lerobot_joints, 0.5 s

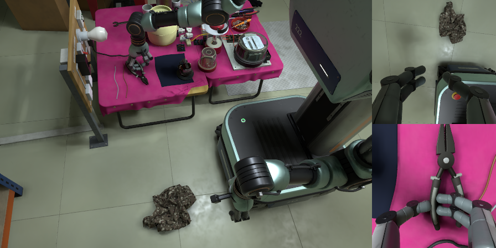R joints 31 24 39 24 -70 -40, 537 -473 270, 6 3 -100, 94 34 7, 7, tips 0 -12 128, 12 12 130, -12 11 129. L joints -13 0 127 0 -114 90, 328 238 400, 0 0 -100, 0 -100 0, 32, tips 0 25 146, 12 -24 147, -12 -24 147. Torso joints 305. Camera 528 398 1173, -13 -50 -85, -98 20 3
{"right_j1.pos": 31.3, "right_j2.pos": 24.3, "right_j3.pos": 38.5, "right_j4.pos": 24.3, "right_j5.pos": -70.4, "right_j6.pos": -40.4, "right_grip.pos": 5, "right_thumb_x.pos": 0.0, "right_thumb_y.pos": -12.2, "right_thumb_z.pos": 128.2, "right_index_x.pos": 11.5, "right_index_y.pos": 11.8, "right_index_z.pos": 129.9, "right_middle_x.pos": -11.5, "right_middle_y.pos": 11.2, "right_middle_z.pos": 129.3, "left_j1.pos": -13.0, "left_j2.pos": 0.0, "left_j3.pos": 126.6, "left_j4.pos": 0.0, "left_j5.pos": -113.7, "left_j6.pos": 90.0, "left_grip.pos": 25, "left_thumb_x.pos": 0.0, "left_thumb_y.pos": 25.1, "left_thumb_z.pos": 145.7, "left_index_x.pos": 11.5, "left_index_y.pos": -23.7, "left_index_z.pos": 146.6, "left_middle_x.pos": -11.5, "left_middle_y.pos": -23.7, "left_middle_z.pos": 146.6, "t1.pos": 305.5}

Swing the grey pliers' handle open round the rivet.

{"right_j1.pos": 26.2, "right_j2.pos": 26.5, "right_j3.pos": 50.7, "right_j4.pos": 27.3, "right_j5.pos": -75.8, "right_j6.pos": -37.2, "right_grip.pos": 0, "right_thumb_x.pos": 0.0, "right_thumb_y.pos": 3.6, "right_thumb_z.pos": 117.2, "right_index_x.pos": 11.5, "right_index_y.pos": -3.0, "right_index_z.pos": 121.8, "right_middle_x.pos": -11.5, "right_middle_y.pos": -2.4, "right_middle_z.pos": 122.3, "left_j1.pos": -13.0, "left_j2.pos": 0.1, "left_j3.pos": 126.7, "left_j4.pos": 0.0, "left_j5.pos": -113.7, "left_j6.pos": 90.0, "left_grip.pos": 25, "left_thumb_x.pos": 0.0, "left_thumb_y.pos": 25.8, "left_thumb_z.pos": 145.1, "left_index_x.pos": 11.5, "left_index_y.pos": -23.9, "left_index_z.pos": 147.0, "left_middle_x.pos": -11.5, "left_middle_y.pos": -23.9, "left_middle_z.pos": 147.0, "t1.pos": 305.4}
